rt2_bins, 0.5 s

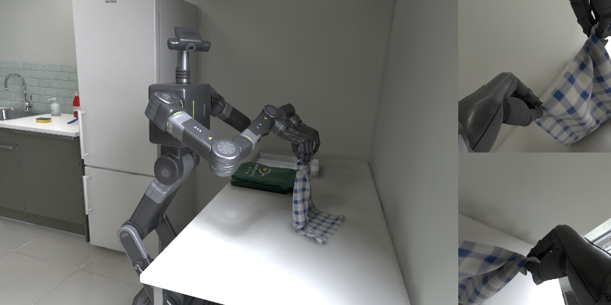R 540 -70 1099, 30 -7 -95, 92 -23 31, 0, tips 15 36 125, 21 50 126, 3 51 126, -13 47 121, -27 49 109. L 545 132 1084, 28 -14 -95, -86 40 -31, 0, tips 14 -36 126, 21 -50 125, 3 -51 126, -12 -47 121, -28 -49 109. Base. Camera 629 -1311 1450, -29 92 -26, 95 31 4

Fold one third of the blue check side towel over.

0 90 128 87 131 139 147 255 128 128 128 128 128 128 128 128 128 128 128 128 128 128 128 90 129 90 133 138 134 255 128 128 128 128 128 128 128 128 128 128 128 128 128 128 128 128 128 128
